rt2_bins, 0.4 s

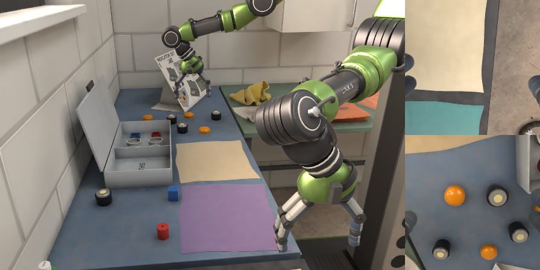R 618 -277 188, 0 0 -100, 100 -6 0, 109, tips 0 -64 146, 12 62 147, -12 62 147. L 446 587 188, 0 0 -100, -100 5 0, 109, tips 0 64 146, 12 -63 147, -12 -63 147. Base. Camera 677 1035 594, -7 -91 -41, -100 8 -1

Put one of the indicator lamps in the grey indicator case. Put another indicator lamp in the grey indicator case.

0 126 124 127 129 128 77 101 128 141 128 128 115 128 128 115 128 143 101 128 128 128 78 97 128 116 128 128 140 128 128 140 128 128 128 128
